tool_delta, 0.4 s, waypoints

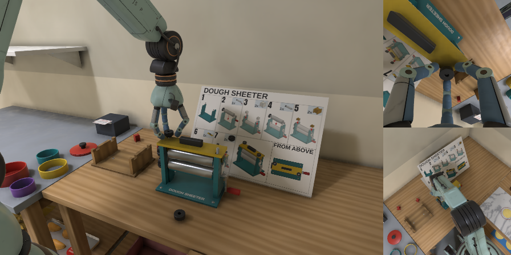R -76 277 624, -1 100 2, -98 -2 19, 37, tips 0 -27 147, 23 13 146, -23 13 146. Base. Camera 448, -1 39 92, 100 2 0

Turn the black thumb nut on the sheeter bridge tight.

R500500500500500409489t500507500i495497500m505497500
